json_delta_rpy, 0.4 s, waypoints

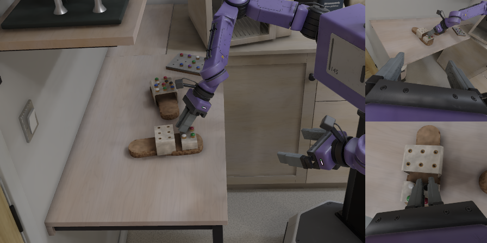R 628 -195 69, 59 -4 -81, -8 -100 0, 14. L 514 249 256, 29 -88 -38, -93 -35 8, 94. Camera 1109 972 1024, -31 -74 -59, -90 43 -7

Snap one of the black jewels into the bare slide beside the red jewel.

{"right": {"position": {"x": 0.5, "y": 0.5, "z": -0.6}, "rotation": {"roll": -0.1, "pitch": 0.7, "yaw": -1.0}, "grip": 0.31}, "left": {"position": {"x": 4.0, "y": -1.6, "z": -1.4}, "rotation": {"roll": 0.0, "pitch": 0.2, "yaw": 0.0}}}
